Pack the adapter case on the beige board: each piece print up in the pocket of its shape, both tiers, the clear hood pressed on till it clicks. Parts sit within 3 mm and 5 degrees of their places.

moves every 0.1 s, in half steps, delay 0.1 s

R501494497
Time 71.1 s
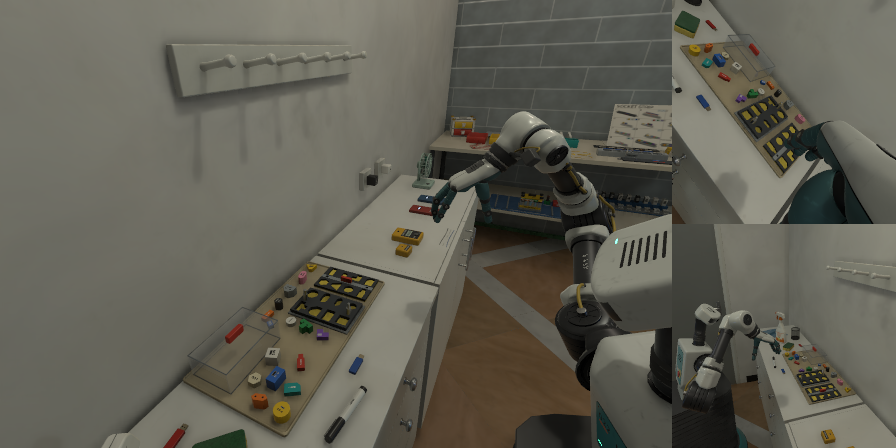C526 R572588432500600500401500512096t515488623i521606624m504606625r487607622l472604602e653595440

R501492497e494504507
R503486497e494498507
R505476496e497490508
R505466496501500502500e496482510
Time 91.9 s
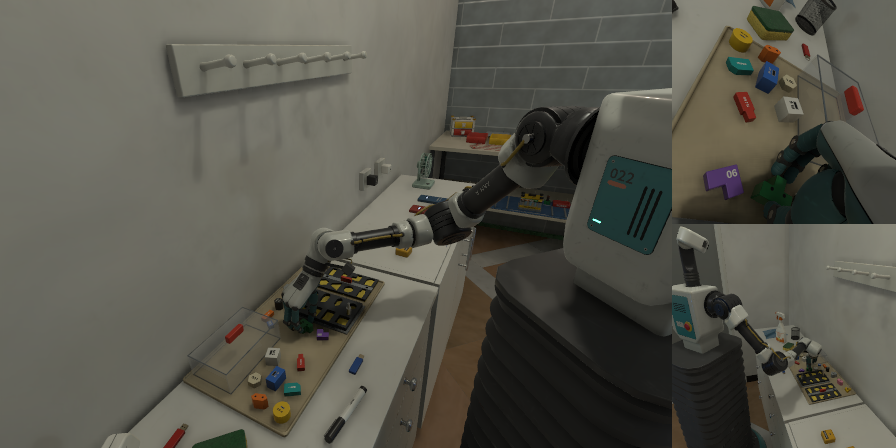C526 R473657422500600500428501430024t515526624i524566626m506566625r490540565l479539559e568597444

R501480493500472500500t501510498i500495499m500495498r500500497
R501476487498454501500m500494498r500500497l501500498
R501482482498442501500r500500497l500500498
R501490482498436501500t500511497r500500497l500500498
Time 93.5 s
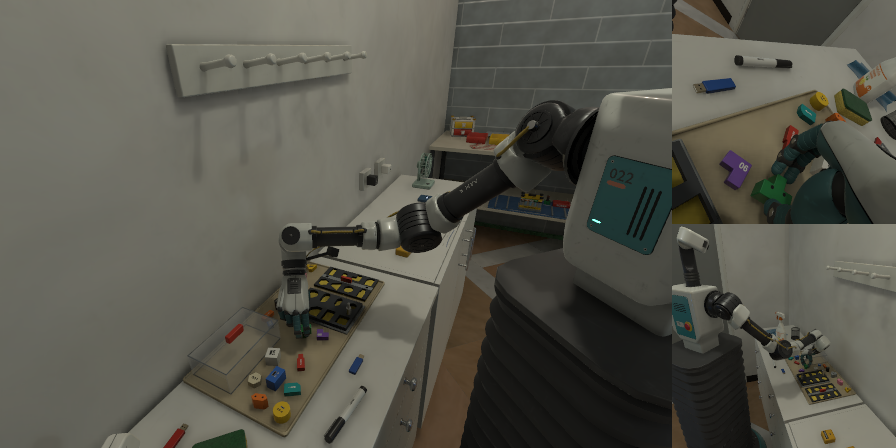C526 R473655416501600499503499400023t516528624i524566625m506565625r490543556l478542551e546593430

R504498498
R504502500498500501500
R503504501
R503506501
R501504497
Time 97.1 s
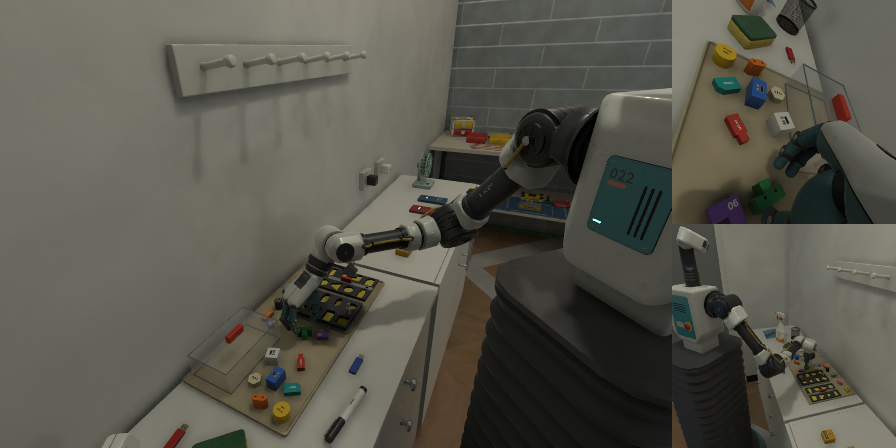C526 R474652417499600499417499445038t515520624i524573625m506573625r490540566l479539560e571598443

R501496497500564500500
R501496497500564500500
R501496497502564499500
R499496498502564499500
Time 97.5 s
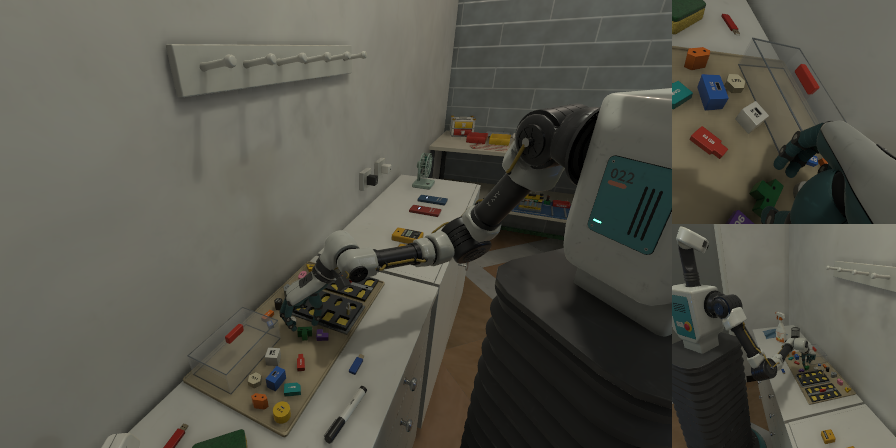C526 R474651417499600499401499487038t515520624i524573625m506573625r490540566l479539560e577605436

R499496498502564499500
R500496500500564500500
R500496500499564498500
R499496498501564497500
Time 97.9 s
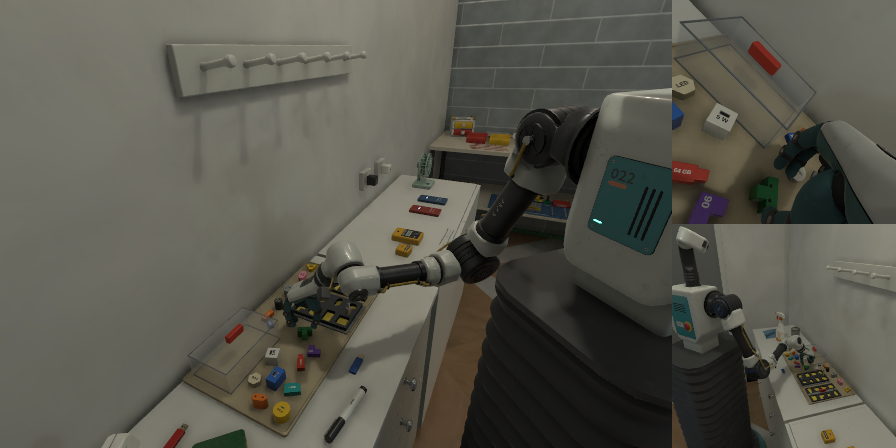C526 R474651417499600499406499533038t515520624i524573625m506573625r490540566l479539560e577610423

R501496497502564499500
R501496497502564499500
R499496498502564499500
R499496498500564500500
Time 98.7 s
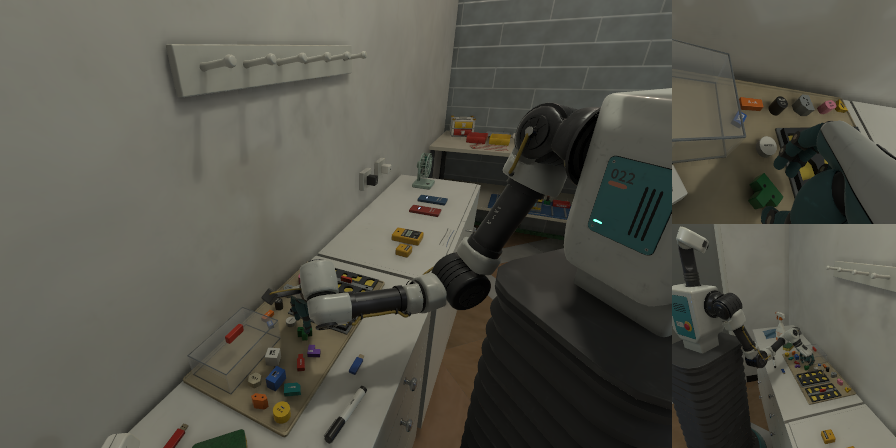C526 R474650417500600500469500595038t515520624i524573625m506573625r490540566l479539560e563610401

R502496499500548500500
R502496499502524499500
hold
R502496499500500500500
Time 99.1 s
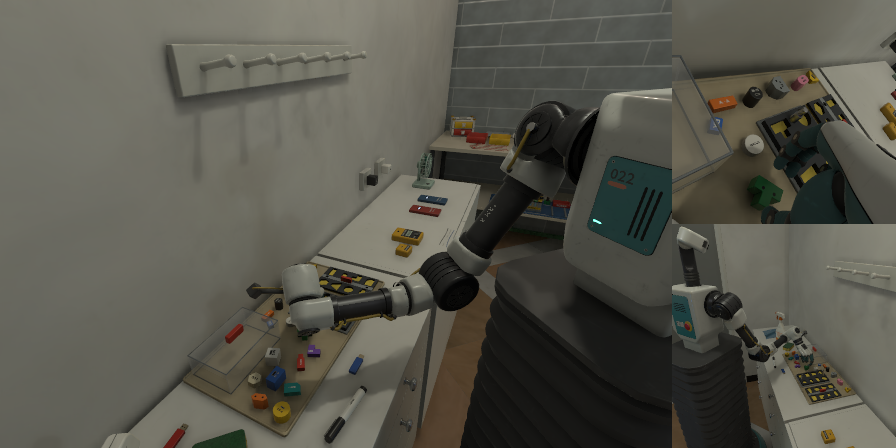C526 R473650417500600501497499600038t515520624i524573625m506573625r490540566l479539560e555607397

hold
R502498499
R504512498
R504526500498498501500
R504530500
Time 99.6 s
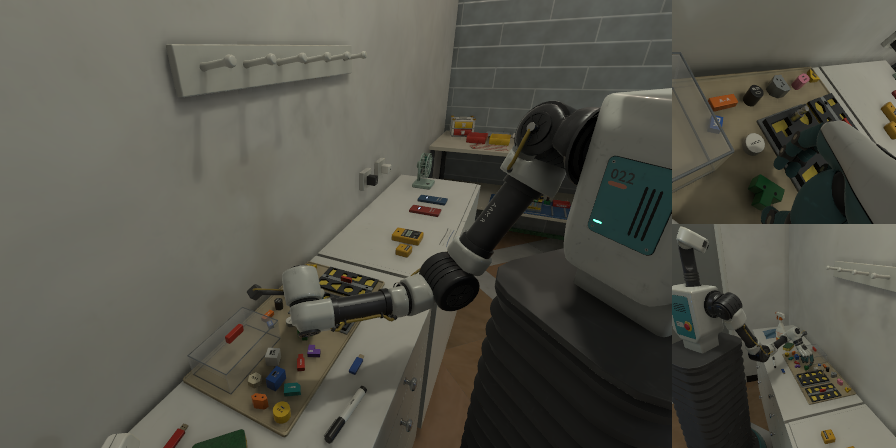C526 R474652417500600500497500600038t515520624i524573625m506573625r490540566l479539560e555607397

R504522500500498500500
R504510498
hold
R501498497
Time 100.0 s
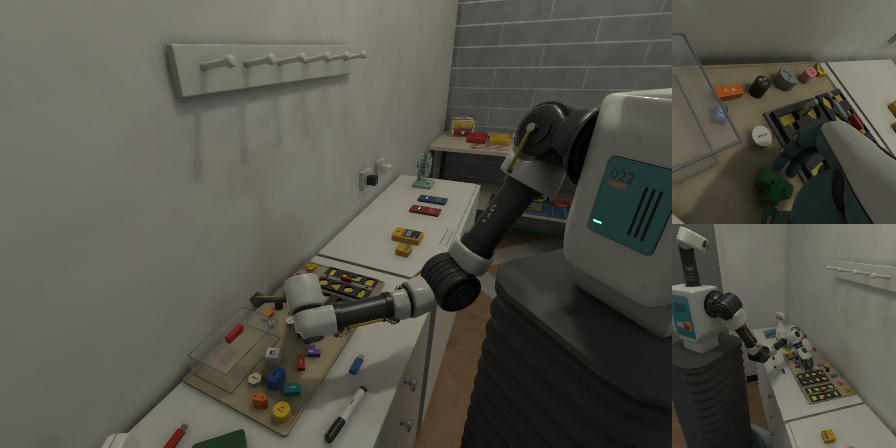C526 R474657417500600500496500600038t515520624i524573625m506573625r490540566l479539560e556608397

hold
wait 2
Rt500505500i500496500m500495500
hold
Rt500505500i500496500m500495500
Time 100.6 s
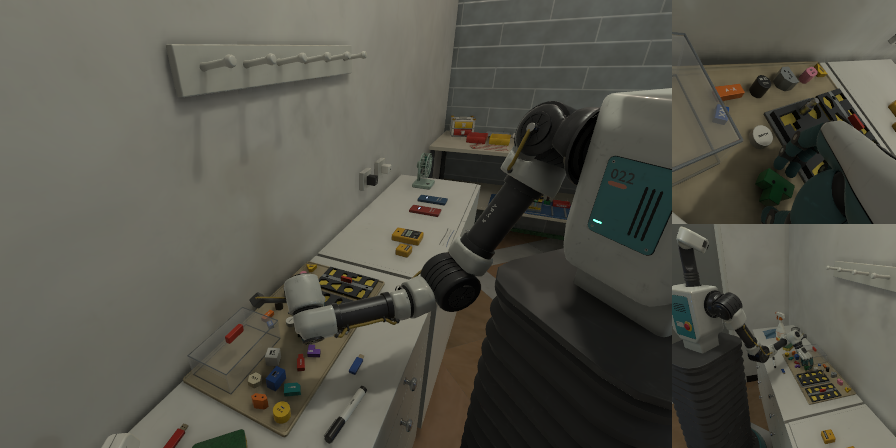C526 R474657417500600500496500600036t515521624i524572625m506572625r490540566l479539560e556607397

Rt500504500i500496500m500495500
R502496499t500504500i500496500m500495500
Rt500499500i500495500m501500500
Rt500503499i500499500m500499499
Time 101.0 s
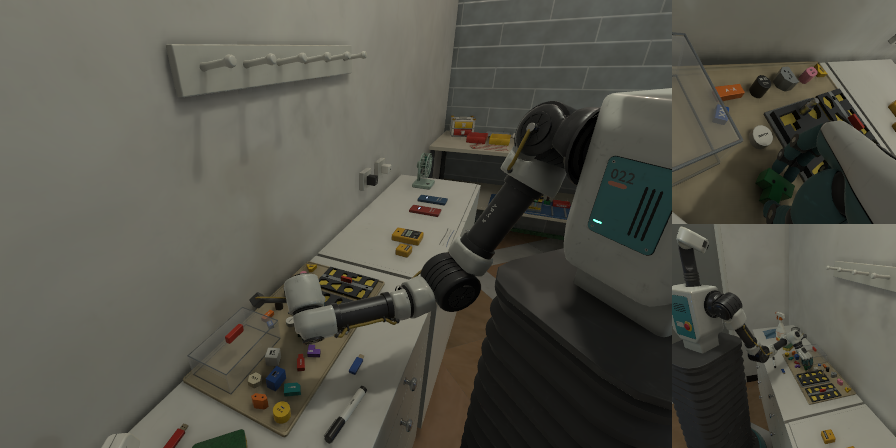C526 R474657417500600500496500600026t515526625i524567625m506566626r490540566l479539560e556607397

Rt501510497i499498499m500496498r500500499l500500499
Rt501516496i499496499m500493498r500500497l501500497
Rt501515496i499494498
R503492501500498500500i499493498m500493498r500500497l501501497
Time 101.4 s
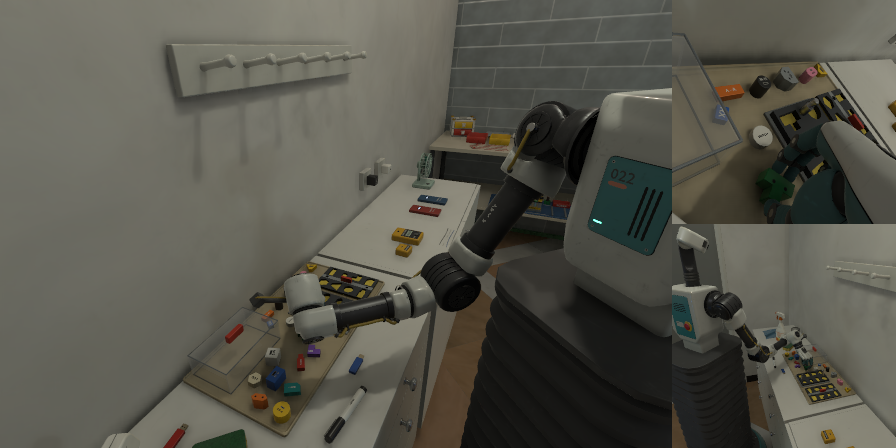C526 R474657417500600500496500600024t515528624i524567625m506566625r490540564l479539558e556607397

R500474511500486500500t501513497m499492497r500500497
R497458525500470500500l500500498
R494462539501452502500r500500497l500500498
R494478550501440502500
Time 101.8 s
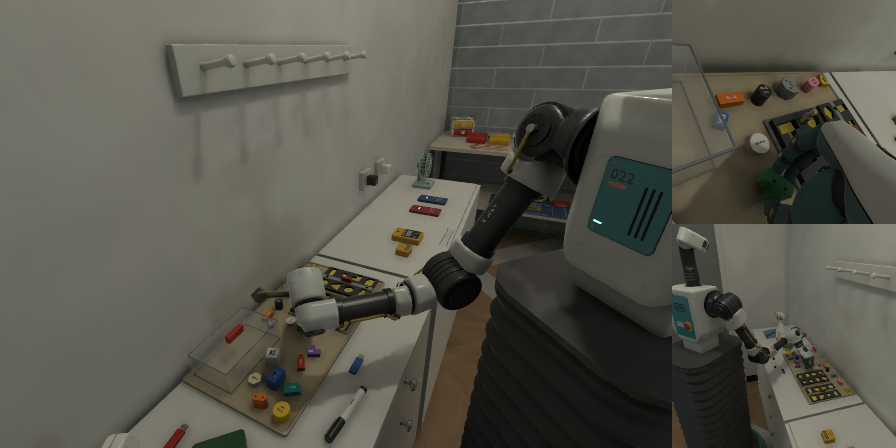C526 R473653419500600500485500599023t515528624i524566625m506566625r490540561l479540555e558608400

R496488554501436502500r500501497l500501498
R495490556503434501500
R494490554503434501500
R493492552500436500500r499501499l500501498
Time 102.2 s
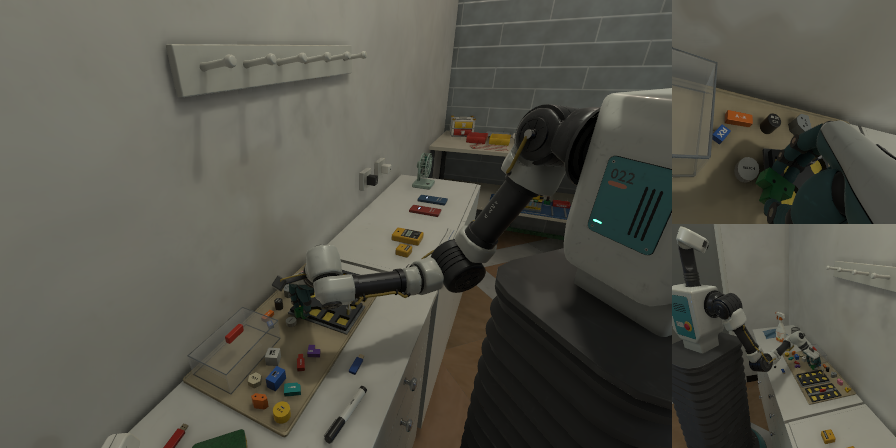C526 R472650431499600501443499582023t515528624i524566625m506566625r490541558l479541553e567609417

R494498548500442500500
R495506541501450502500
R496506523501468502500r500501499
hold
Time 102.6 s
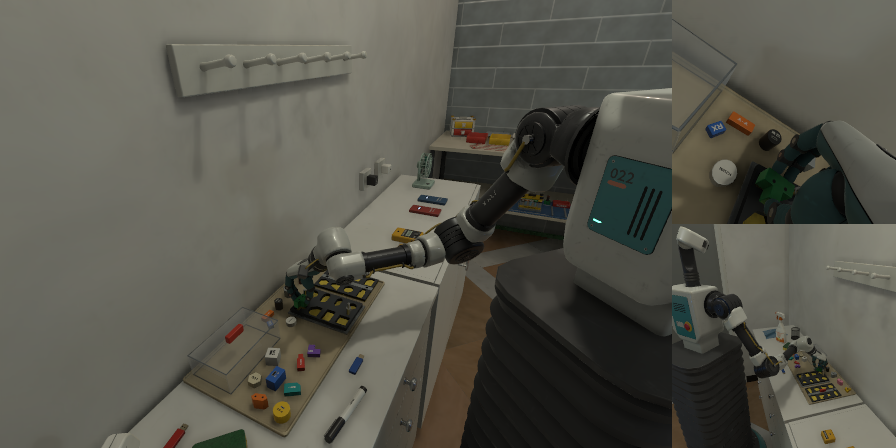C526 R470650441499600501414499552023t515528624i524566625m506566625r490542557l478542551e573603436

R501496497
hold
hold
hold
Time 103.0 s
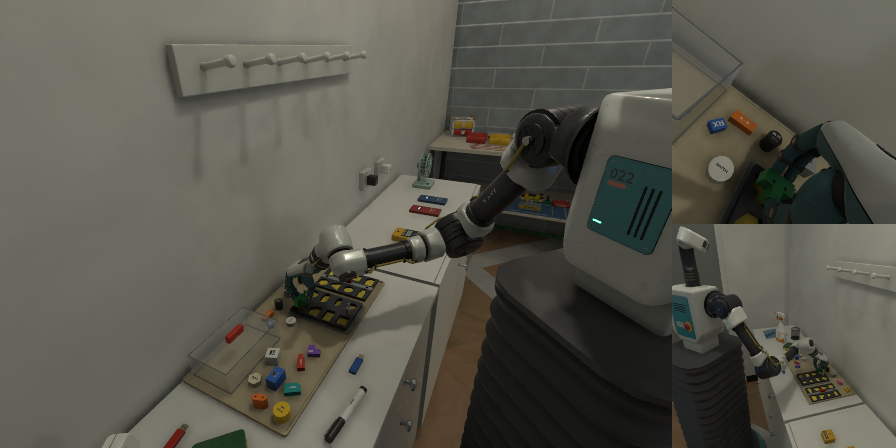C526 R470651442499600501412498547023t515528624i524566625m506566625r490543556l478542551e574602438

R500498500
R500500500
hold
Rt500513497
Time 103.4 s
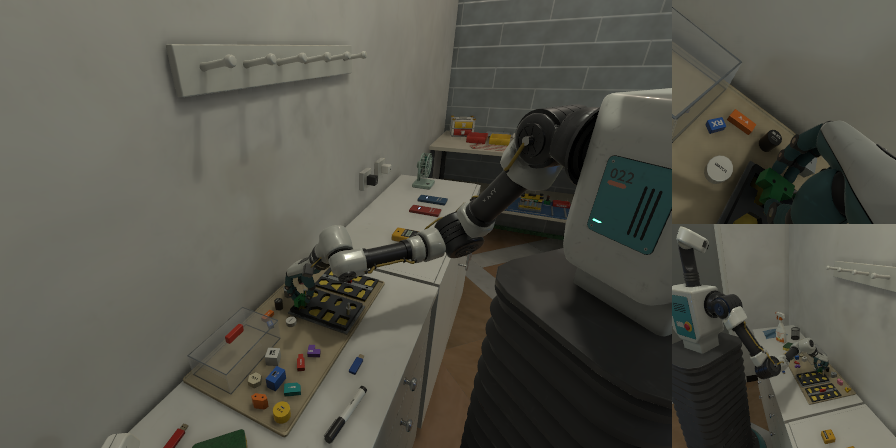C526 R470651443499600501412498547023t515528624i524566625m506566625r490543556l478542551e574602438

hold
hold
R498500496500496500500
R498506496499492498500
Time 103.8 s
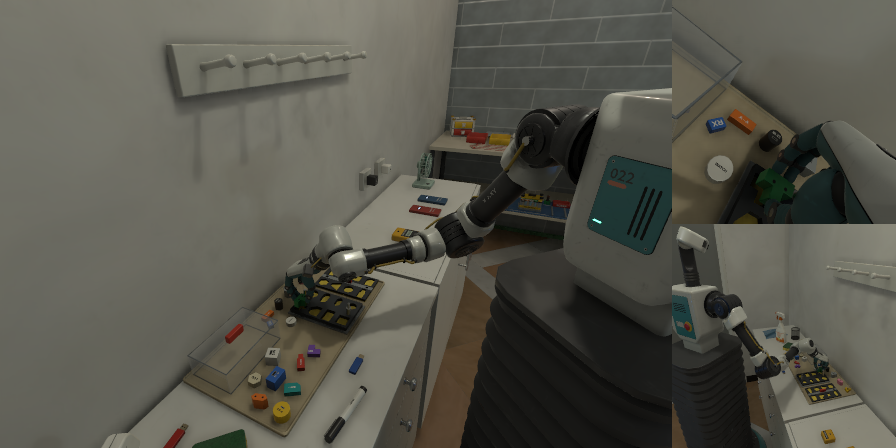C526 R470651442499600501412498547023t515528624i524566625m506566625r490543556l478542551e574602438

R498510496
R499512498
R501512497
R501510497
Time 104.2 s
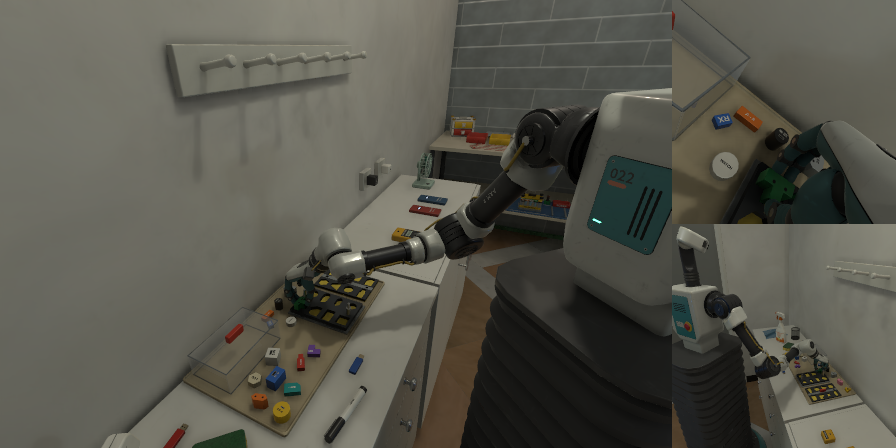C526 R470654442500600500410499544023t515528624i524566625m506566625r490543556l478542551e573603437

R501506497
hold
hold
R502498499t500510497i500496499m500495498
Rt500503499i500499499m500498499
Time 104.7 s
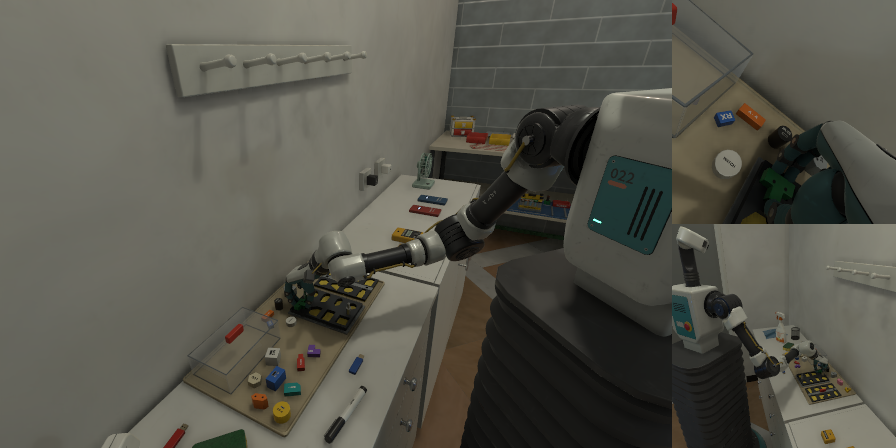C526 R470655442499600500410499544023t515527624i524566625m506566625r490543556l478542551e573603436

Rt500499500i500501500m500501500
Rt500497500i500503500m500503500
Rt500497500i500503500m500503500
hold
R501490497r500498502l500499501
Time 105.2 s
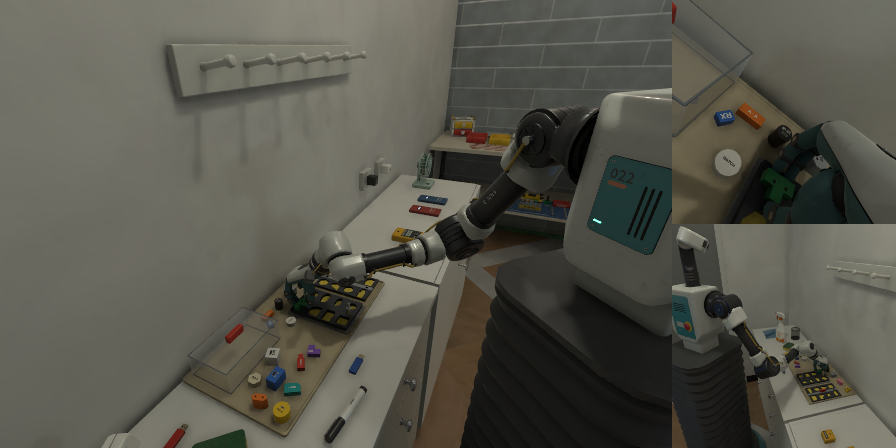C526 R470656442499600500410499544029t515524624i524569625m506569625r490543556l478542551e573603436

R500460496m500501500r500498506l501498505
R498432490l500499504
R494430459l500499503
R489450425500502500500r500500502l500500502
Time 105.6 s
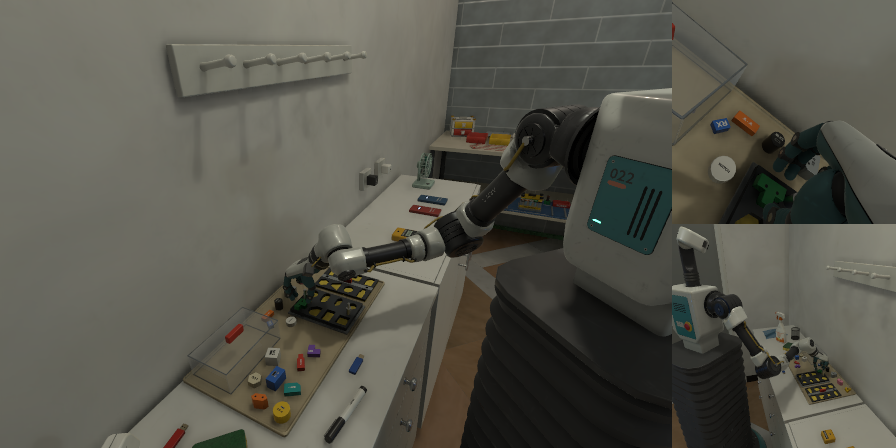C526 R470649441499600501410499544031t515523624i524570625m506570625r490540561l478540555e573602439

R485472398r500500502
R482490393500504500500r500500502l501500502
R482498391r500500502
R482500393499502498500r500500502l500500502
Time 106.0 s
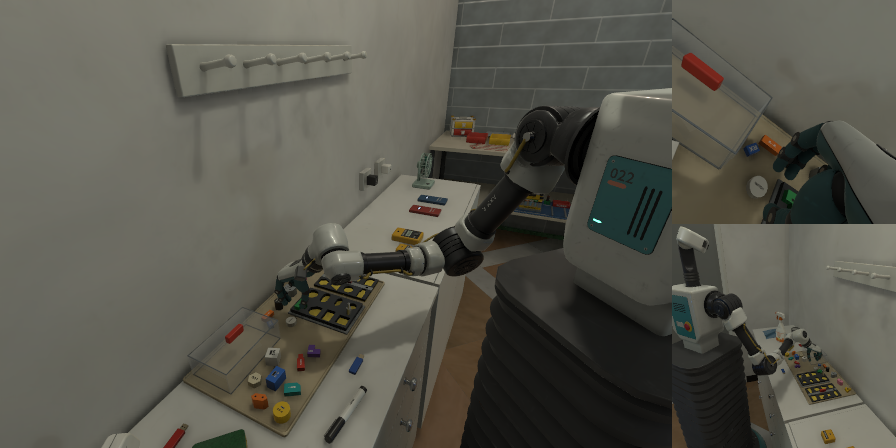C526 R467642424499600500411499546032t515523624i524570625m506570625r490540563l478540557e568608423

R485500394499502498500r500500502
R485500394500504500500
R485500394500504500500
R484504396l501499501
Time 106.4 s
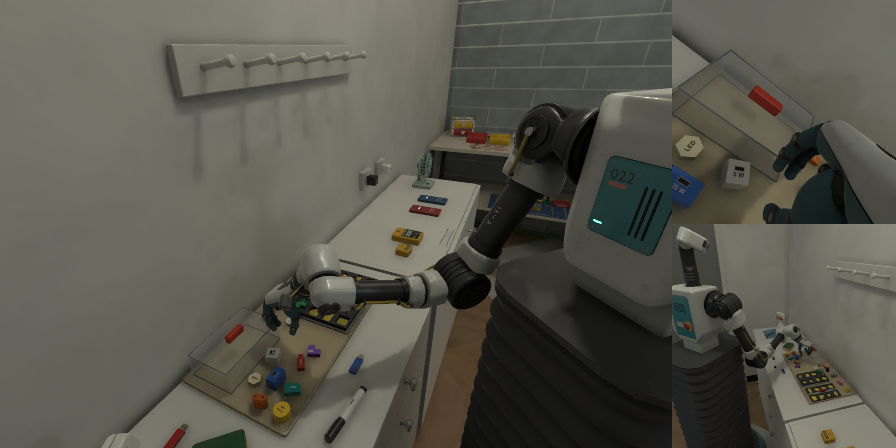C526 R463643401500600500412500548032t515523624i524570625m506570625r490540566l478540559e563611399

R488522417500502500500
R493538440
R499530470
R500510489
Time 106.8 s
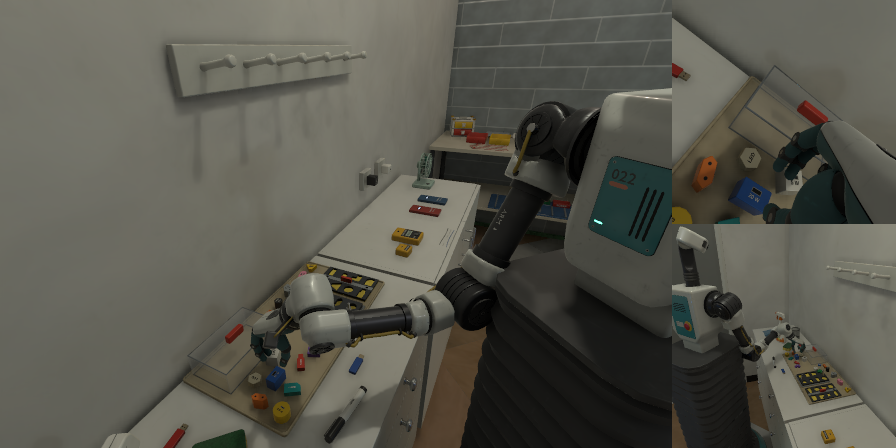C526 R460647384500600500413500549032t515523624i524570625m506570625r490540566l479539560e561608384

R502498499
hold
hold
hold
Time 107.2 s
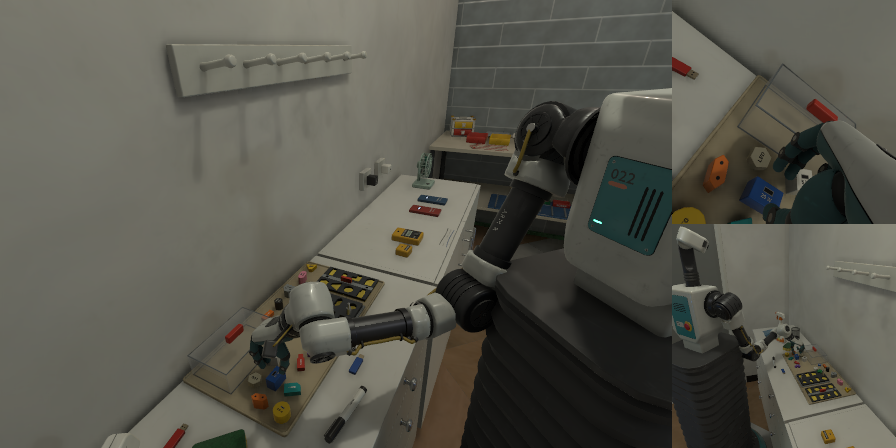C526 R460649382500600500413500549032t515523624i524570625m506570625r490540566l479539560e561608383

hold
hold
R504494498
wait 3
R502514499t500498500i500502500m500502500
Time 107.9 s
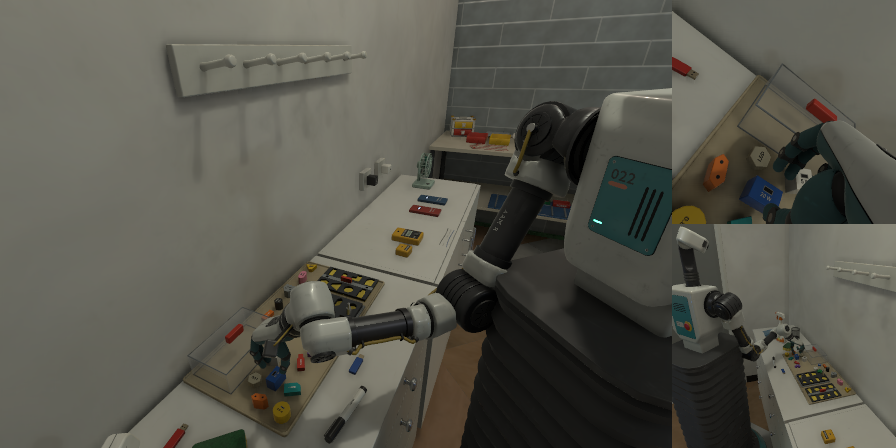C526 R460649382500600500413500549032t515523624i524570625m506570625r490540566l479539560e561608383

R502528499
R504530500
R502520499
R502510499
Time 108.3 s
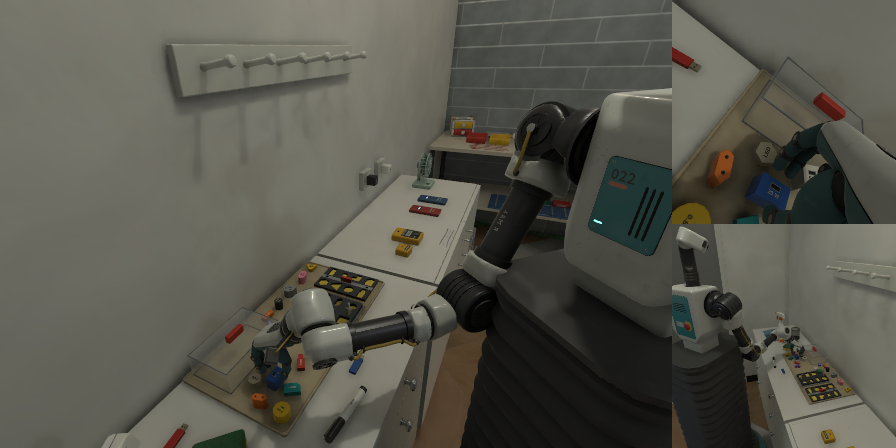C526 R460654382500600500413500549035t515522624i524572625m506572625r490540566l479539560e561609383

hold
hold
Rt500505500i500497500m500495500
hold
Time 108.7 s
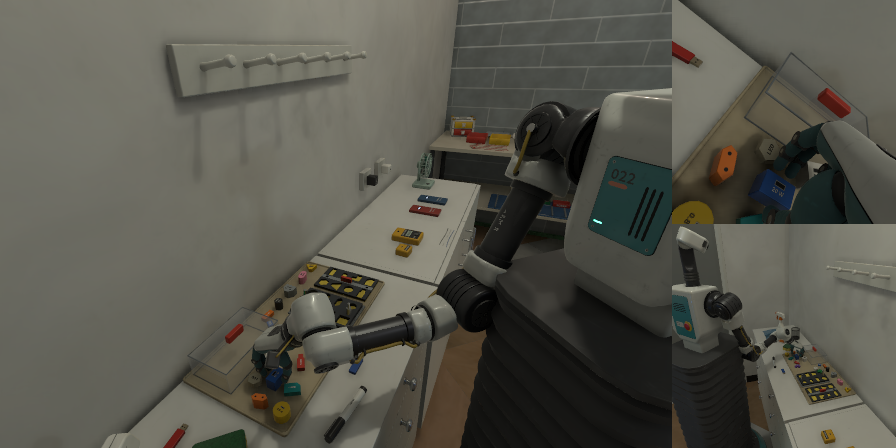C526 R460655382500600500413500549035t515522624i524572625m506572625r490540566l479539560e561609383

Rt500505500i500497500m500495500
Rt500504500i500497500m500495500
Rt500504500i500497500m500495500
Rt500501500i500497501m500498500
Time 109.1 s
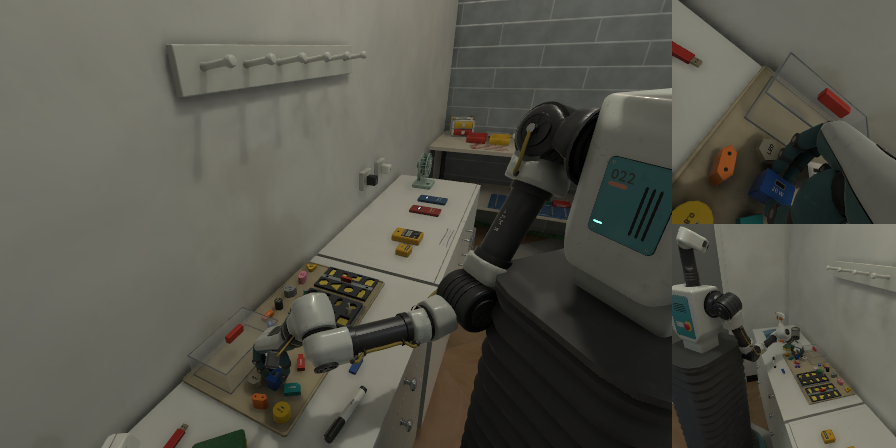C526 R460655382500600500413500549024t515527624i524567625m506565625r490540566l479539560e561609383

Rt500499500i500497501m500501500
Ri500496500
Rt500502500i500499500m500498500
Rt501508499i499497499m500496499r500500499l500500499
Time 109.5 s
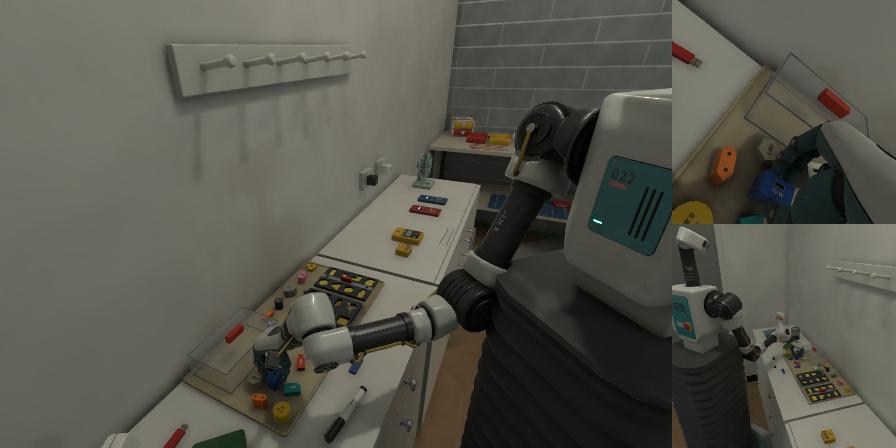C526 R460655382500600500413500549024t515526625i524565626m506566626r490540566l479539560e561609383

Rt501513497i499495499m500493498r500500497l500500497
Rt501516496i499493498m500493497l501500497
R503494501r500500497
R510476515t501515496i499492498m500492497r500500497l501501497
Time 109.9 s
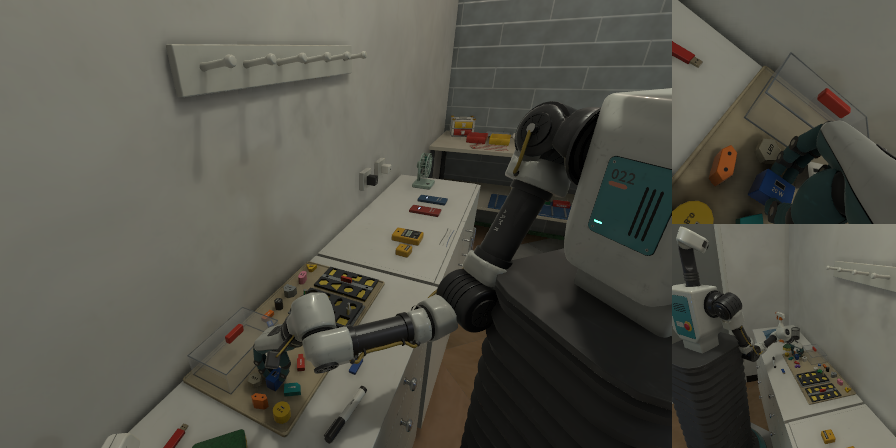C526 R460655382500600500413500549020t515529624i524564626m506564625r490540563l479539557e561609383

R523458536
R537462560m499492497r500500497l500500498
R549478579r500500497l500500498
R554490590501498502500
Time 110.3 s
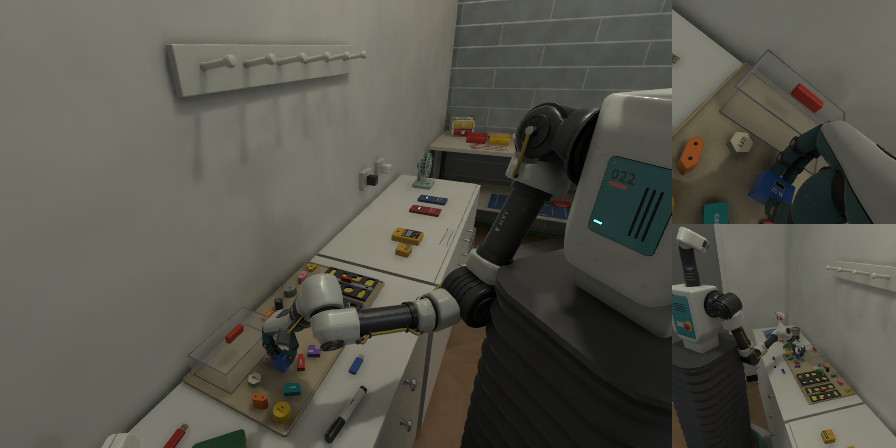C526 R465649392500600500413500549020t515529625i524564626m506564625r490540560l479539554e565611389

R554492590
R553492588r500501498l500501499
R553492588
R554492590500498500500
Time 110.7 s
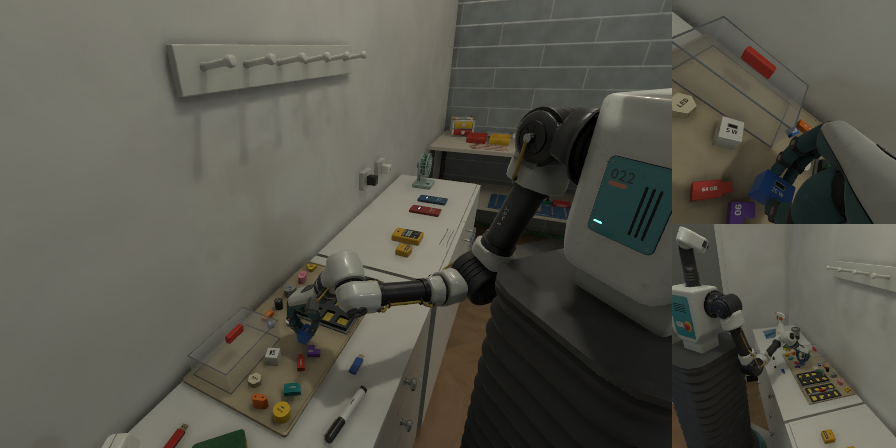C526 R477648411499600500412499548020t515529625i524564626m506564625r490541558l479540552e576614408

R551494587r499501499l500501499
R547500578
R539506564502500499500
R524504538r500502499
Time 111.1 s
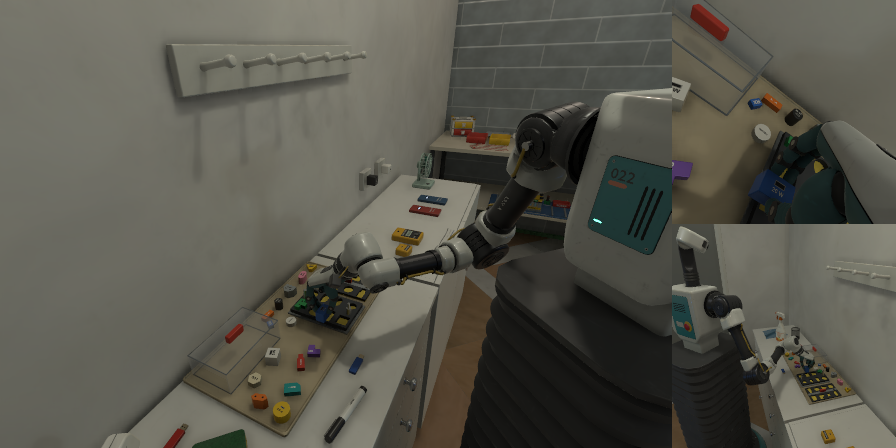C526 R487649429499600500412499547020t515529625i524564626m506564625r490542557l478541551e587607433

hold
R499498498
hold
hold
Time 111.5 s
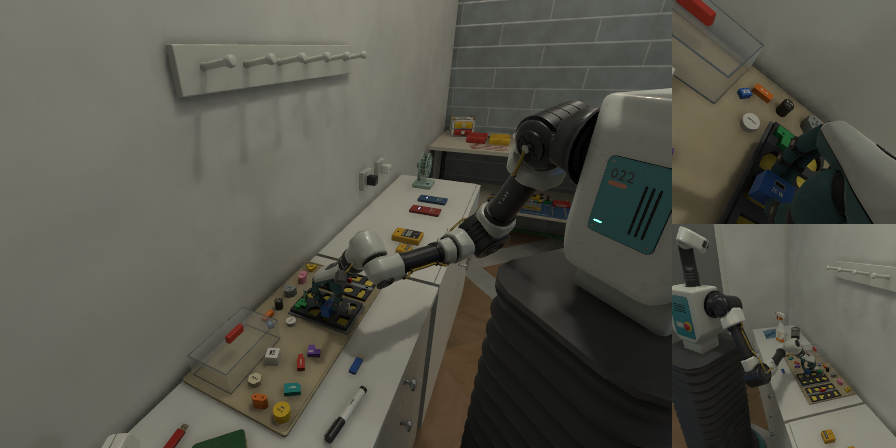C526 R489649432499600501412499547020t515529625i524564626m506564625r490543556l478542551e590604440

R499498498
hold
R499502498498496501500
R499508498498494501500
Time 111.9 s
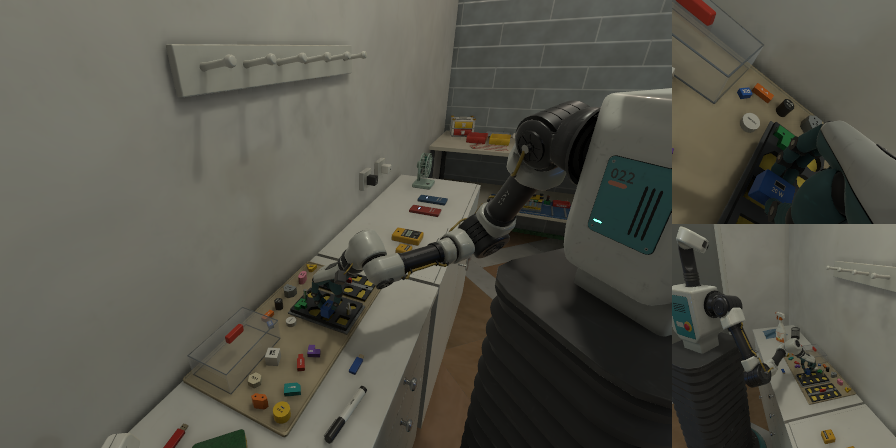C526 R489649432499600501412499547020t515529625i524564626m506564625r490543556l478542551e590604440

R500512500
R499512498
R499512498
R501514497
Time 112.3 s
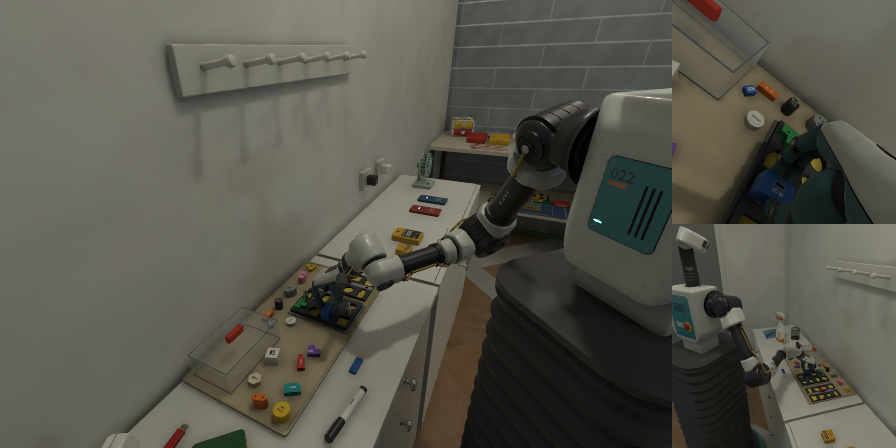C526 R489652432499600500411499545020t515529625i524564626m506564625r490543556l478542551e590604440

hold
hold
hold
hold
